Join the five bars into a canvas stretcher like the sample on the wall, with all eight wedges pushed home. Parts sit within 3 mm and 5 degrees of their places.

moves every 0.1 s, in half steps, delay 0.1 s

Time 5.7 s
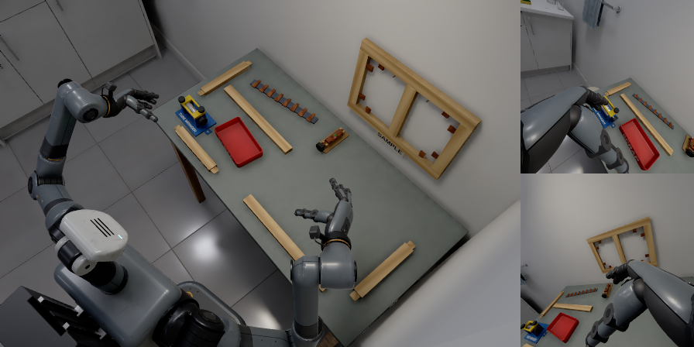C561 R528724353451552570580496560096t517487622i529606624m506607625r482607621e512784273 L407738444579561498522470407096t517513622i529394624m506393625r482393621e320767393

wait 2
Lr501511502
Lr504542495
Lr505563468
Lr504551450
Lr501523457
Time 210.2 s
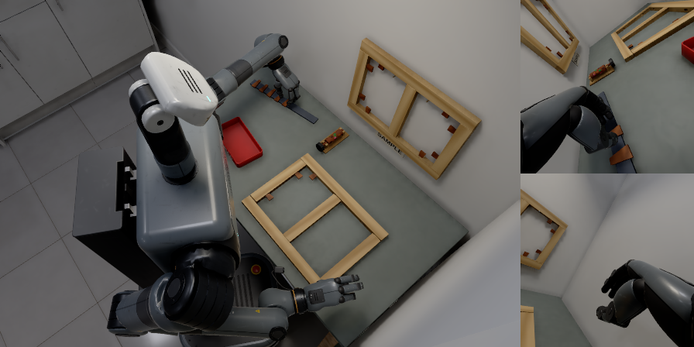C561 R549771312578557526560420494025t517526624i525567624m506568624r487540567e417728287 L516796498500600500422500562025t516474624i525432625m506432625r487460566e452728445

hold
hold
hold
L502514501502496496500
L504524502503494495500
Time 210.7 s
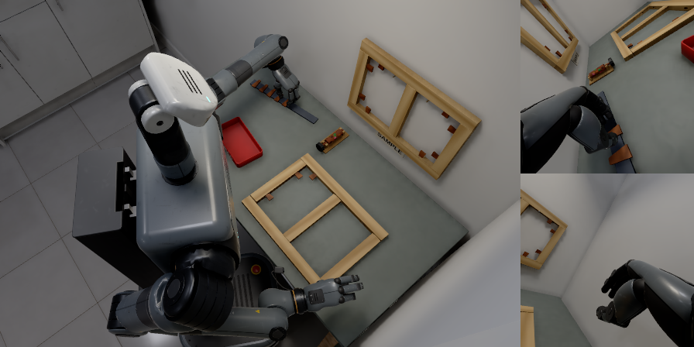C561 R549771312578557526560420494025t517526624i525567624m506568624r487540567e417728287 L516797498501600500421500562025t516474624i525432625m506432625r487460566e452729445

L502522501
L502514501
L500514500
L500512500
L500508500
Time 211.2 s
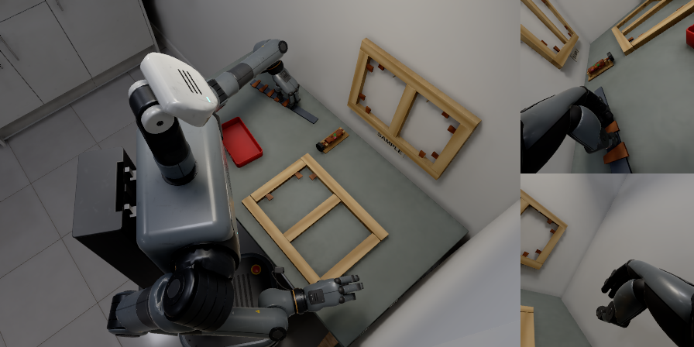C561 R549771312578557526560420494025t517526624i525567624m506568624r487540567e417728287 L517802499502600501420501560025t516474624i525432625m506432625r487460566e453729444

hold
hold
hold
L498502499t501500500
L498500499t500496500i500504500m500503500
Lt500494500i499506500m500505500
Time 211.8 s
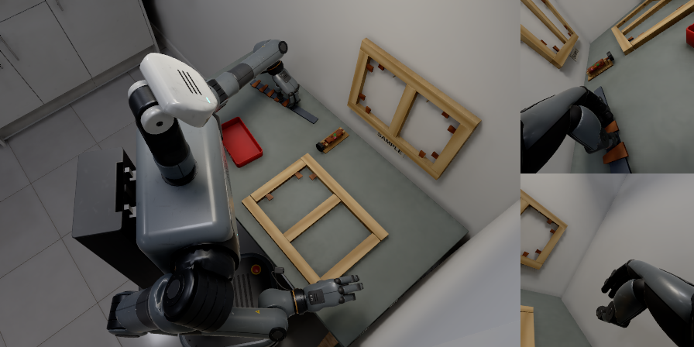C561 R549771312578557526560420494025t517526624i525567624m506568624r487540567e417728287 L517802499502600501420501560025t517474624i525432625m506432625r487460566e454729444

Li499507500m500505500
Lt500495500i499507500m500505500
Lt500495500i499507500m500505500
Lt500499500i500502499m500505500
Lm500505500
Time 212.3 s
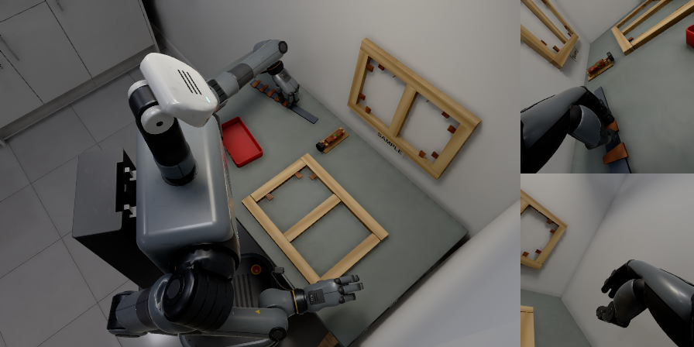C561 R549771312578557526560420494025t517526624i525567624m506568624r487540567e417728287 L517802498502600501420501560012t516468624i525440626m506440625r487460566e453729444

Lt501495499i500505499m500501500
Lt501490498i499507499m500501499r500500499
Lt501489497m500502498r500500497
Lt501491497
Lt501493498i499506498m500503499r500500497
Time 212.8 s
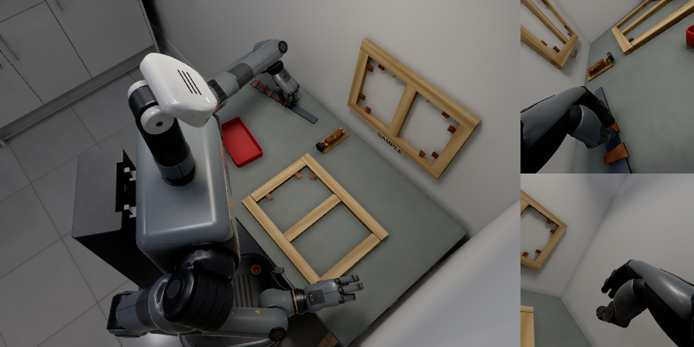C561 R549771312578557526560420494025t517526624i525567624m506568624r487540567e417728287 L517802498502600501420501560003t517462623i524444625m506443624r487460565e453729444

Lr500500497
Lt501495499i500505499r500500497
Lt501494498i500504499m500502499r500500497
Lt501493498m500503499r500500497
hold
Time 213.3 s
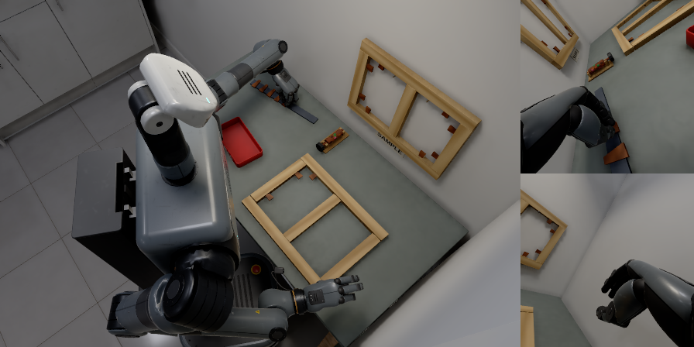C561 R549771312578557526560420494025t517526624i525567624m506568624r487540567e417728287 L517802498502600501420501560000t517462623i524447624m506444624r487460560e453729444

L499504502
Lr500499499
L500502500
hold
L499498502r500499499
L500490500
L500468500
L503446495
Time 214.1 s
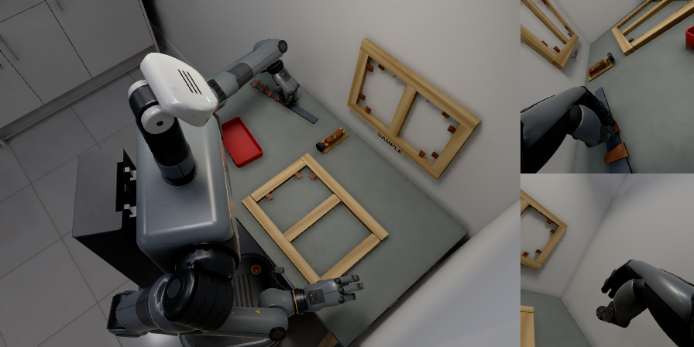C561 R549771312578557526560420494025t517526624i525567624m506568624r487540567e417728287 L517801499502600501420501560000t517461623i524447624m506444624r487458557e453729444

L511434476
L518434450500502500500
L527456426500504500500
L535482410499504497500e480532457
L538498400498506499500e487532452
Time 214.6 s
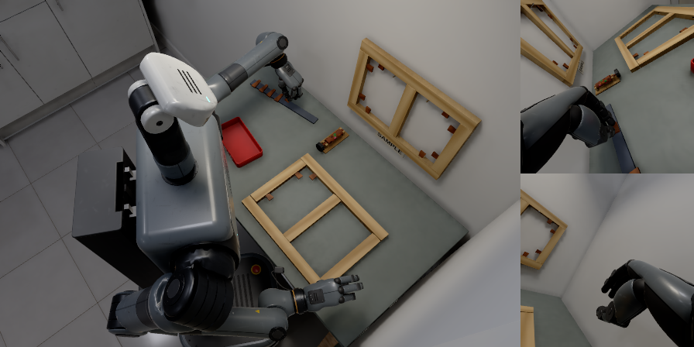C561 R549771312578557526560420494025t517526624i525567624m506568624r487540567e417728287 L520785489503600502421501561000t517461623i524447624m506444624r487458557e444732440

L539502398500506500500
L538502400500504500500
L536502399498504499500
L535502401499506497500
L538500400501506498500
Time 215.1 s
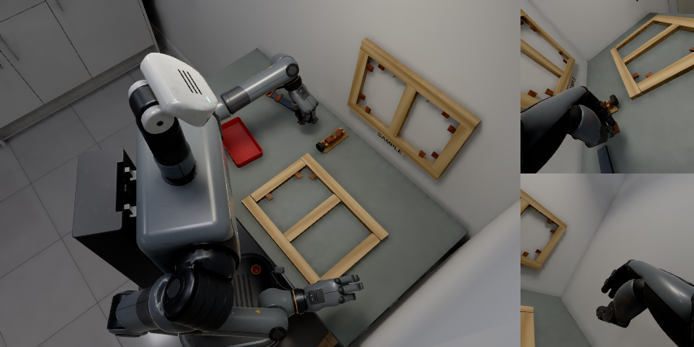C561 R549771312578557526560420494025t517526624i525567624m506568624r487540567e417728287 L531785461503600502424502565000t517461623i524447624m506444624r487458557e440740428

L539500398500504500500e505518462
L536502399498504499500e510518460
L536500399499506497500e511516463
L538500400501506498500
L538500400500504500500
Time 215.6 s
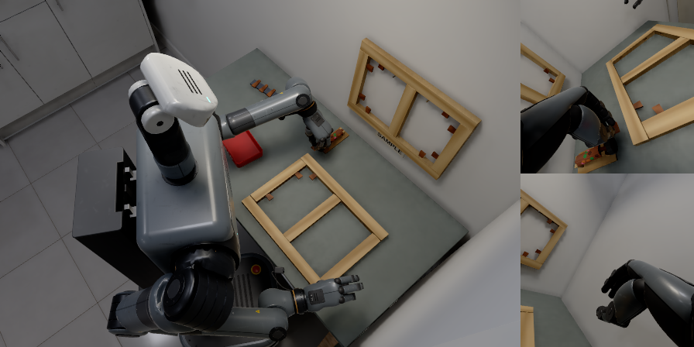C561 R549771312578557526560420494025t517526624i525567624m506568624r487540567e417728287 L541785433505600502427502568000t517461623i524447624m506444624r487458557e442744418

L538500400498504499500
L535502401501504498500
L536500399501506498500
L538500400e526504489
L537502402500504500500e530504491
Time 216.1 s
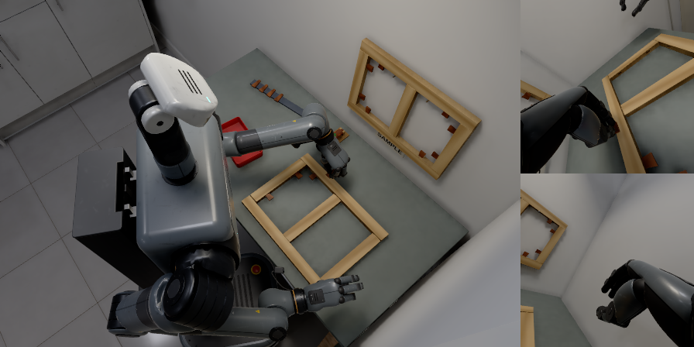C561 R549771312578557526560420494025t517526624i525567624m506568624r487540567e417728287 L552785405506600502430503572000t517461623i524447624m506444624r487458557e447747410

L536502404501506498500e534502496
L535500401501504498500e538500498
L534506403501504498500e543498500
L534514407501504498500e545498497
L527538426e539496503
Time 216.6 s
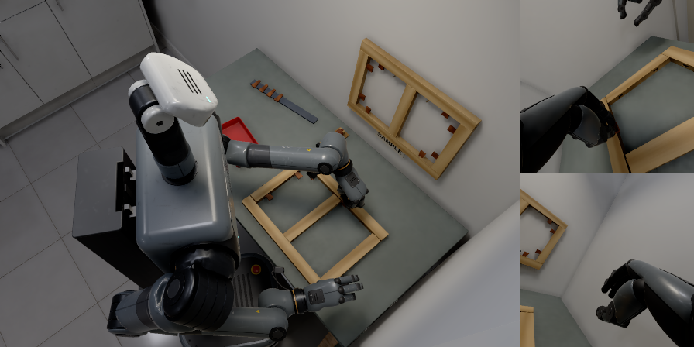C561 R549771312578557526560420494025t517526624i525567624m506568624r487540567e417728288 L562785377506600502434502575000t517461623i524447624m506444624r487458557e458747409

L521560445498502499500e531496505
L512556470498502499500
L504538488
L499518497
hold
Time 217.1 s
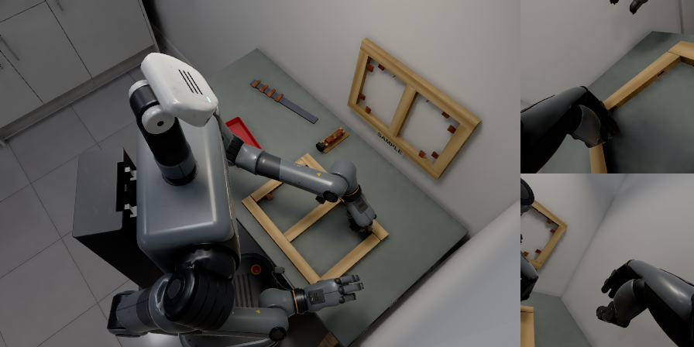C561 R549771312578557526560421494025t517526624i525567624m506568624r487540567e417728287 L567797364506600502435502576000t517461623i524447624m506444624r487458557e465747408

L499502502
hold
hold
hold
hold
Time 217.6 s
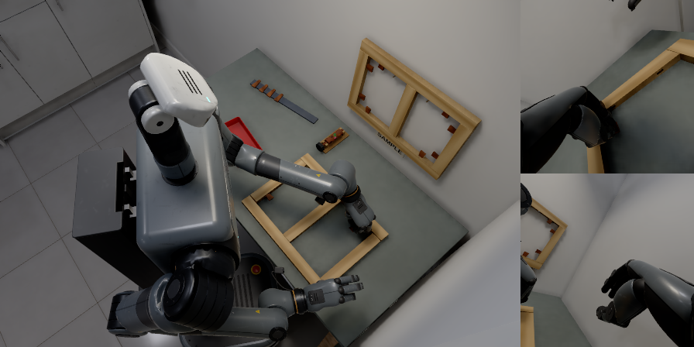C561 R549771312578557526560420494025t517526624i525567624m506568624r487540567e417728287 L567798364507600502435503576000t517461623i524447624m506444624r487458557e465747408

hold
hold
L498498499
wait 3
L503508499499500497500
L505516498
